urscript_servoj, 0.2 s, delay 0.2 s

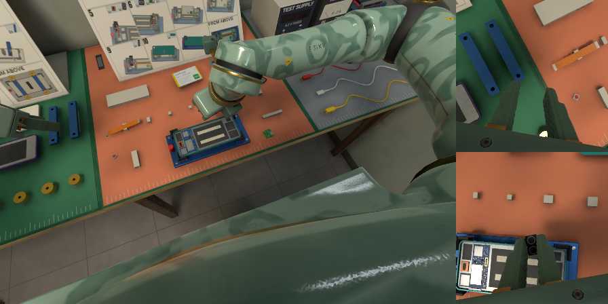R joints 82 37 -88 129 -165 104 43, 445 -96 76, 41 11 -90, 28 -96 1, 13. L joints 114 66 -115 117 -112 61 -4, 506 263 114, 32 -27 -91, -64 -77 0, 30. Torso joints 271. Base. Camera 150 -21 481, 38 -15 -91, -36 -93 0
servoj([1.4261, 0.6494, -1.5402, 2.2509, -2.8755, 1.8115, 0.7439]) # right
rq_move(225) # right
servoj([1.9893, 1.1434, -2.0074, 2.0374, -1.9622, 1.0587, -0.0667]) # left
rq_move(186) # left
set_torso([0.271])
set_base([0.000, 0.000, 0.0000])

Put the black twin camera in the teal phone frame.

servoj([1.6006, 0.2634, -1.7399, 2.0888, -2.8499, 1.9303, 1.1999]) # right
rq_move(234) # right
servoj([1.9934, 1.1446, -2.0061, 2.0405, -1.9616, 1.0621, -0.0667]) # left
set_torso([0.270])
set_base([0.000, 0.000, -0.0002])
